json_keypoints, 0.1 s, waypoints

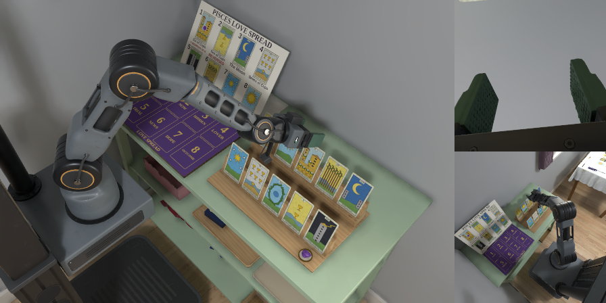R 576 -305 247, 83 -30 -47, 23 95 -20, 74. Base. Camera -141 -736 1121, 45 47 -76, 72 -69 0
{"arm": {"points": [476.0, -269.1, 303.2, 565.3, -349.5, 256.6, 586.8, -259.9, 238.0]}, "base": [0.0, 0.0, 0.000]}

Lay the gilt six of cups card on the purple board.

{"arm": {"points": [490.8, -285.9, 280.3, 592.9, -355.2, 243.3, 608.0, -263.2, 231.7]}}
